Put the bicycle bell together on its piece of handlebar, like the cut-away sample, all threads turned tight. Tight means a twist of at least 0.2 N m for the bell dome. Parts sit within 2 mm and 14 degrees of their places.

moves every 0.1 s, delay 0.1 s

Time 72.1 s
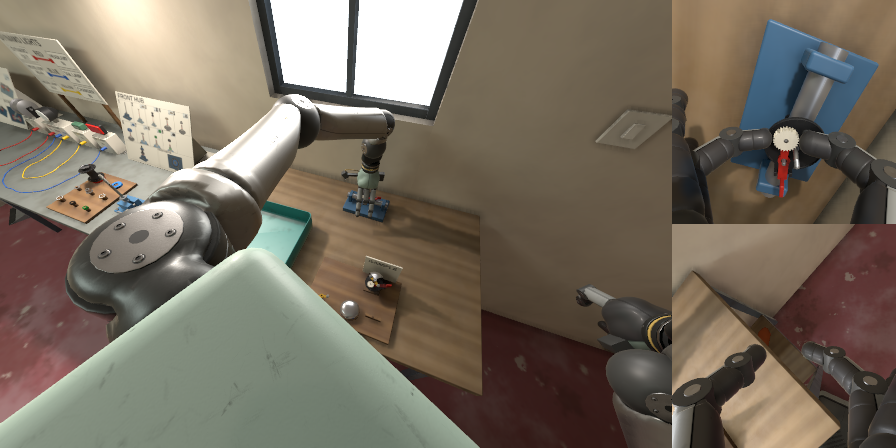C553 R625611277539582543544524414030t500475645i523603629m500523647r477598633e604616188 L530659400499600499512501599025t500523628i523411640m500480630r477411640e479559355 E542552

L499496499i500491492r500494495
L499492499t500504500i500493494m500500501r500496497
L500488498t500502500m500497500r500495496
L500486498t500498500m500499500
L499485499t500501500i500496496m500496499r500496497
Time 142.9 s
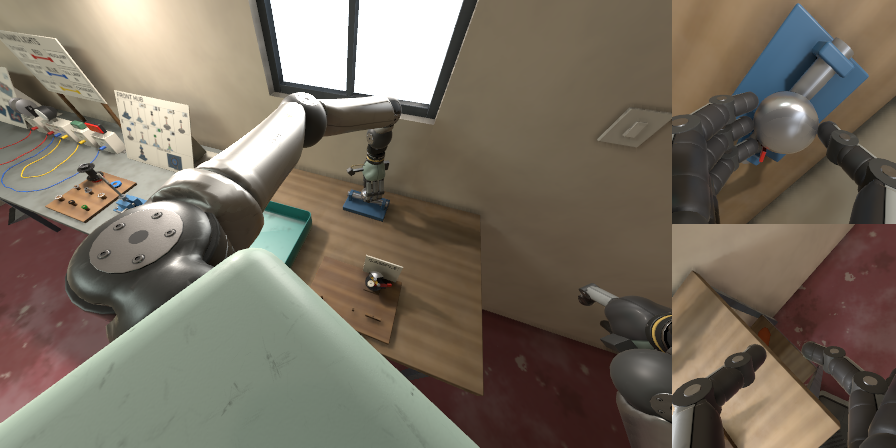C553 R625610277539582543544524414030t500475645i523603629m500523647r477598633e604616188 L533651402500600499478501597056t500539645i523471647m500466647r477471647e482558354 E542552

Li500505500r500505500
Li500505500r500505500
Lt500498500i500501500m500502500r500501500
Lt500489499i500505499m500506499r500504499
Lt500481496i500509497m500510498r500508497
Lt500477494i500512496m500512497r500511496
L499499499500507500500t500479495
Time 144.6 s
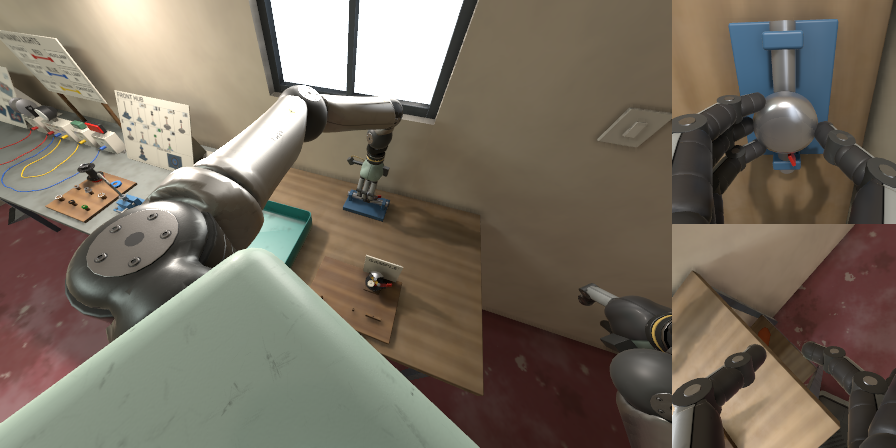C553 R625610277539582543544524414030t500475645i523603629m500523647r477598633e604616189 L533651402499600499555501584050t500535644i523476646m500467647r477477646e483554354 E542552

L500499499500522499500
L500499500500522499500e504494500
L500499500500521500500
L500499499500498500500
hold
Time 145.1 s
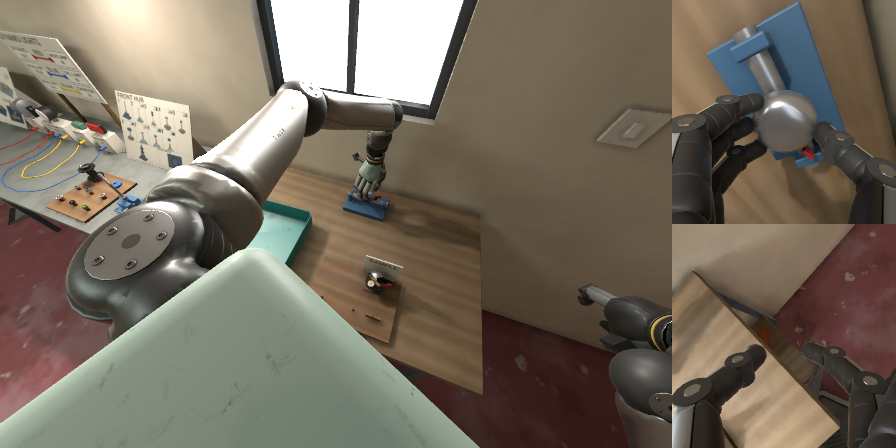C553 R625611277539582543544524414030t500475645i523603629m500523647r477598633e604616189 L533651402500600500575500566049t500534644i523475647m500467647r477479646e482552355 E542552

Li500515496r500508498
hold
hold
L499500499500504500500
L499500499500509500500
L499500500500510500500
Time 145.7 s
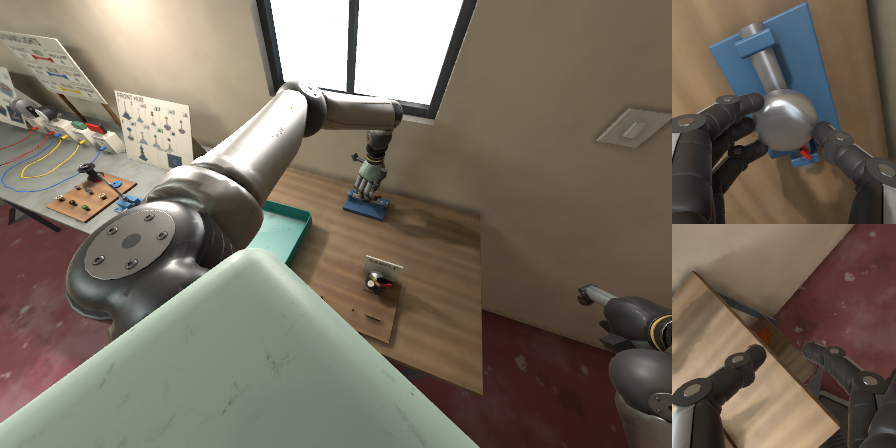C553 R625611277539582543544524414030t500475645i523603629m500523647r477598633e604616189 L533651402500600499577500564049t500534644i523475647m500467647r477480646e482552355 E542552

L499500500500508500500
L499500500500504500500i500517495m500514497r500506499
hold
hold
L499499499500500500500
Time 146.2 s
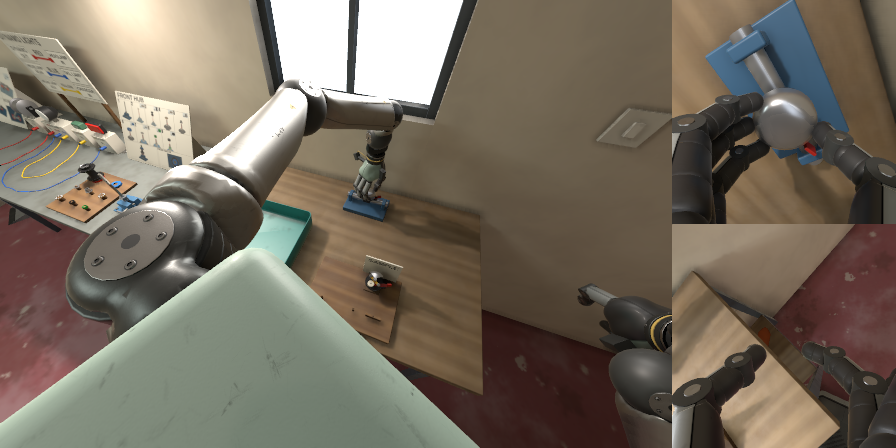C553 R625611277539582543544524414030t500475645i523603629m500523647r477598633e604616189 L533651402500600499582500557048t500534644i523474647m500468647r477481646e483551355 E542552

hold
hold
hold
L499499499500500500500
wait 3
L499499499500500500500
hold
hold
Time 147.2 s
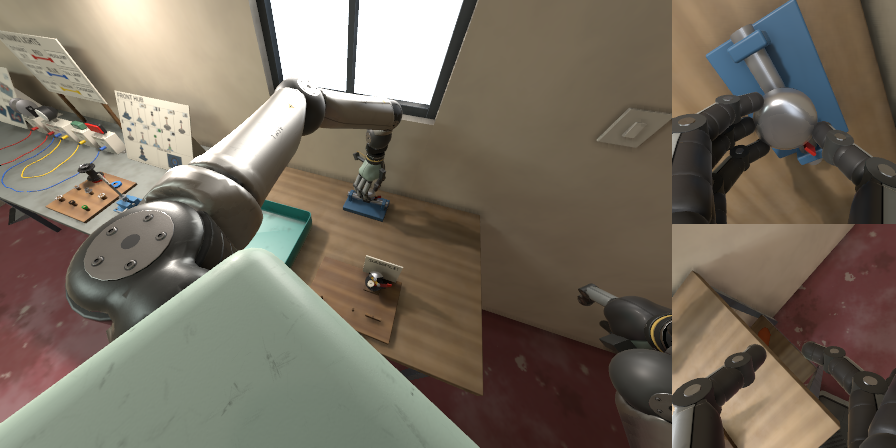C553 R625611277539582543544524414030t500475645i523603629m500523647r477598633e604616188 L533651401501600499582500558050t500535644i523473647m500467647r477480646e482551355 E542552

hold
Lt500484497i500513496m500511498r500504499
Lt500494499i500505499m500504499r500502499
Lt500501500i500499500m500499500r500499500
hold
Lt500501500m500499500r500499500
Li500499500m500499500r500499500
Lt500502500i500498500m500498500r500497500
Lt500506500i500493500m500494500r500492500
Lt500507500i500490499m500496500r500486500
Lt500504500i500493499m500498500r500485500
Lt500501500i500497499m500501500r500491500
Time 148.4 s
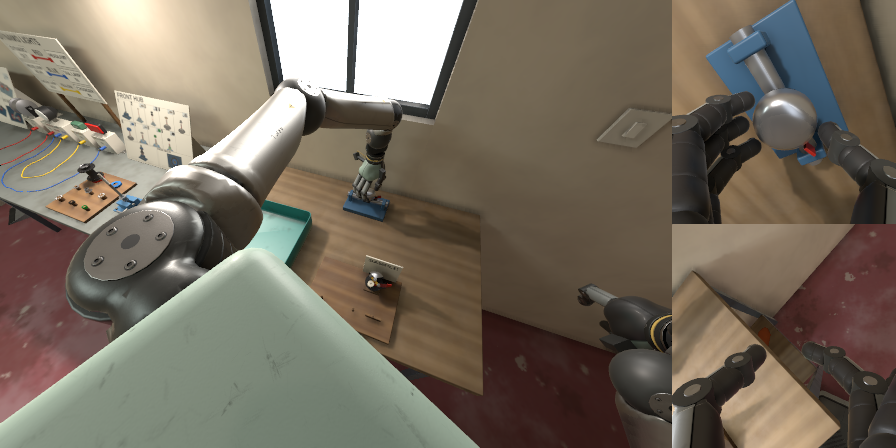C553 R625611277539582543544524414030t500475645i523603629m500523647r477598633e604616188 L533651401500600499582500558062t500541644i523464647m500462647r477468646e482551354 E542552

L499495499500501500500t500502500i500497500m500499500r500494500
L499491500501502500500i500497500m500498500r500496500
L499482499503501499500t500501500m500498500
L497474496504500498500i500498500r500497500
L494469490508500496500t500503500i500496500m500496500r500495500
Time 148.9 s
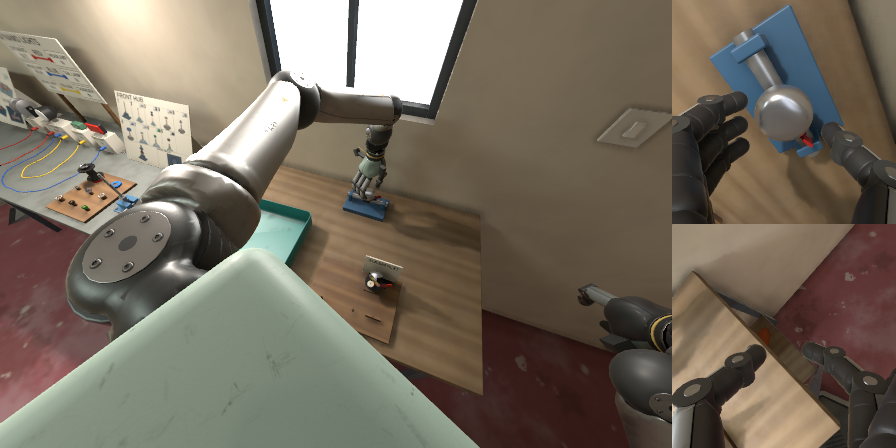C553 R625611277539582543544524414030t500475645i523603629m500523647r477598633e604616188 L533644401502600503583497556064t500542644i523461646m500461647r477461646e476546355 E542552

L491467484512500494500t500500501i500498500m500499500r500498500
L488469479514500492500t500504501i500495500m500496500r500496500
L487472477514500492500t500501500i500498500m500499500r500499500
L489475477513500492500t500504500i500495500m500495500r500496500
L491477479512500493500t500505500i500495500m500494500r500494500
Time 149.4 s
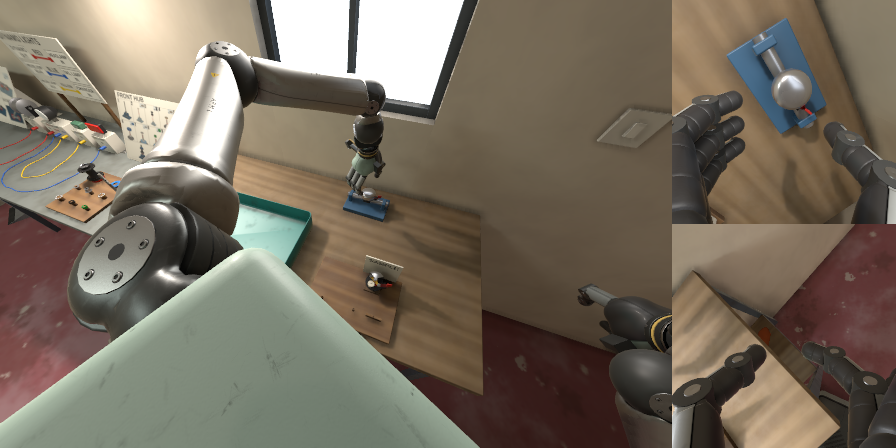C553 R625611277539582543544524414030t500475645i523603629m500523647r477598633e604616188 L527628392516595528580471553070t500545645i523457646m500457647r477457646e447539356 E542552

L492481483508501495500t500505500r500495500
L494485486505501497500i500497500
L496492492503500499500
L498497497
hold
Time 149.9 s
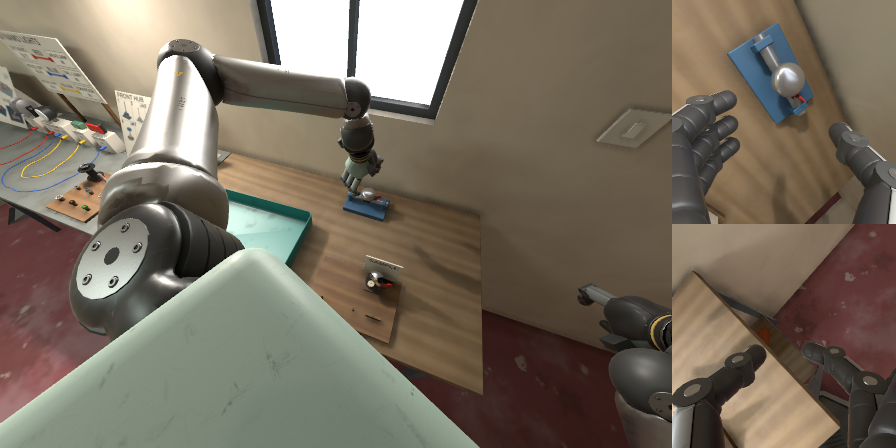C553 R625611277539582543544524414030t500475645i523603629m500523647r477598633e604616189 L524622386521590537578462549080t500549645i523452646m500452647r477453646e439538354 E542552

hold
hold
hold
hold
hold
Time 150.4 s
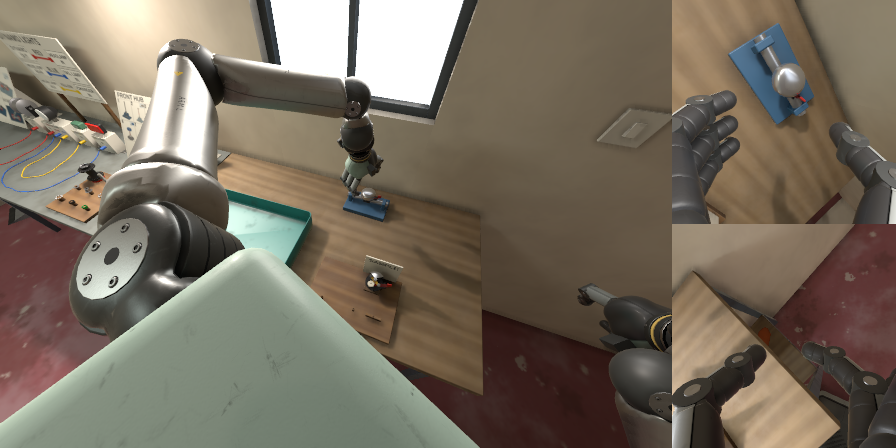C553 R625611277539582543544524414030t500475645i523603629m500523647r477598633e604616188 L524622386520591537579462549080t500549645i523452646m500452647r477453646e439538354 E542552

hold
hold
hold
hold
hold
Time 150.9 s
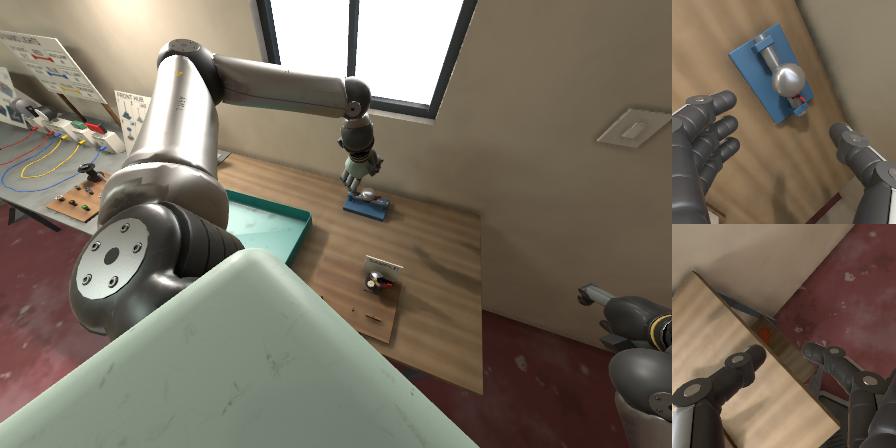C553 R625611277539582543544524414030t500475645i523603629m500523647r477598633e604616188 L524622386520591537579462549080t500549645i523452646m500452647r477453646e439538354 E542552

done
